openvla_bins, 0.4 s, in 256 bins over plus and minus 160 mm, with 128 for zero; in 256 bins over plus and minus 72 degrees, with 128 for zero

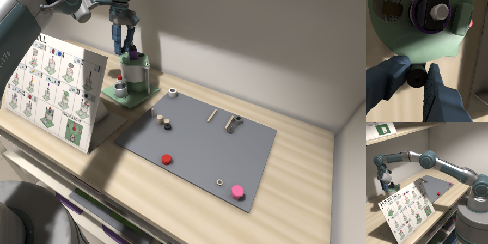R -254 -283 858, -18 80 57, -69 31 -65, 23. Base. Camera 546, 6 -73 -68

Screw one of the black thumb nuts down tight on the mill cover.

125 123 133 123 189 184 38 128 128 128
